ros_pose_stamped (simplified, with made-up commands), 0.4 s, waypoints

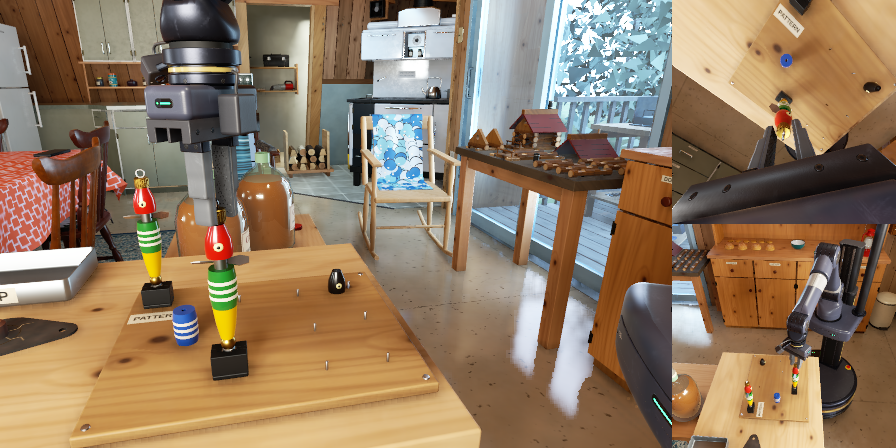R 594 78 198, 0 0 -100, -9 -100 0, 25. Camera 355 448 320, 27 -91 -31, -96 -29 0
pose: {position: {x: 0.5944, y: 0.0779, z: 0.1977}, orientation: {x: -0.999, y: 0.043, z: 0.001, w: 0.002}}
gripper: {position: 0.0248}

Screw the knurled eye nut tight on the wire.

pose: {position: {x: 0.5949, y: 0.0784, z: 0.1980}, orientation: {x: -0.999, y: 0.044, z: 0.001, w: 0.002}}
gripper: {position: 0.0000}
